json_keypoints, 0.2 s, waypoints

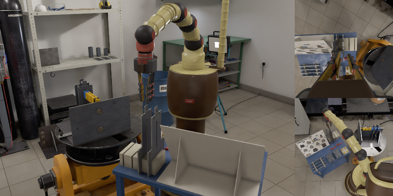R 826 -150 1019, 0 0 -100, -23 -97 0, 24. Base. Camera 1953 131 1439, -91 -22 -34, -23 97 -1
{"arm": {"points": [825.9, -149.9, 1138.7, 831.5, -129.1, 1018.6, 821.2, -171.9, 1018.7]}, "base": [0.0, 0.0, 0.000]}

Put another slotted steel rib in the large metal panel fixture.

{"arm": {"points": [825.8, -149.6, 1136.8, 831.4, -128.9, 1016.7, 821.2, -171.7, 1016.9]}, "base": [-0.1, -0.2, 0.000]}
